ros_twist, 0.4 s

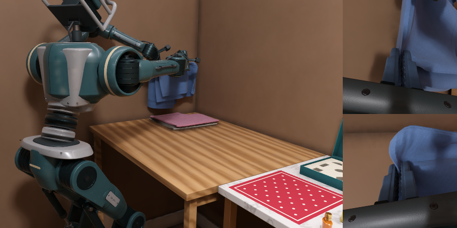R 813 -14 1072, 92 33 -23, -13 -31 -94, 6. L 647 57 1076, 87 31 -37, -20 -47 -86, 6. Base. Camera -847 -1027 1227, 81 54 -23, 56 -83 2

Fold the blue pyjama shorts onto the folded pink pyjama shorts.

right_twist: {linear: {x: 0.000, y: -0.001, z: -0.061}, angular: {x: -0.03, y: 0.02, z: 0.01}}
right_gripper: {position: 0.005}
left_twist: {linear: {x: -0.001, y: -0.001, z: -0.062}, angular: {x: 0.00, y: 0.00, z: 0.00}}
left_gripper: {position: 0.005}
cmd_vel: {linear: {x: 0.000, y: 0.000}, angular: {z: 0.000}}
